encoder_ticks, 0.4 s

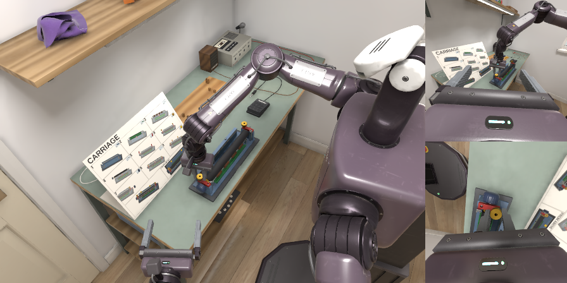R joints 103 4 -126 75 -59 21 -117, 536 -28 98, 0 -1 -100, 99 17 0, 25. L joints -27 63 36 112 -51 51 -130, 443 277 334, 36 -93 -10, -93 -36 1, 110. Torso joints 752. Base. Camera 182 539 1032, 30 -59 -75, -92 -40 -5
3221,2097,614,2905,1377,2286,714,25,1738,2770,2461,3319,1472,2623,573,110,752,0,0,2048

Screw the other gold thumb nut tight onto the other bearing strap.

3154,2129,723,2870,1279,2213,1176,0,1739,2772,2459,3318,1474,2623,573,110,753,0,0,2048
